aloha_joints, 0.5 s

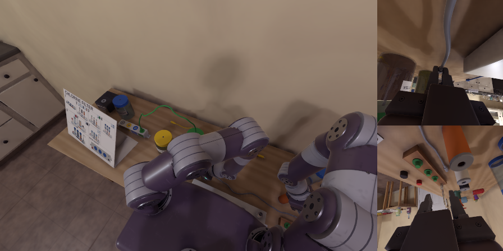R joints 5 26 36 120 -81 45 2, 269 -367 141, -20 -68 -70, 96 -27 -1, 44. L joints -45 55 24 104 -48 42 4, 282 123 40, 0 70 -72, -100 0 0, 12. Torso joints 803. Base. Camera 9 28 829, 53 25 -81, 42 -91 0
[-0.784, 0.962, 0.417, 1.822, -0.835, 0.731, 0.065, 0.13, 0.096, 0.460, 0.626, 2.090, -1.418, 0.785, 0.041, 0.47, 0.803, 0.000, 0.000, 0.000]

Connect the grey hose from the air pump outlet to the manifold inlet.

[-0.496, 0.840, 0.682, 1.911, -1.389, 0.681, 0.418, 0.00, -0.197, 0.572, 0.639, 2.027, -1.182, 0.751, 0.119, 0.47, 0.803, 0.000, 0.000, 0.000]
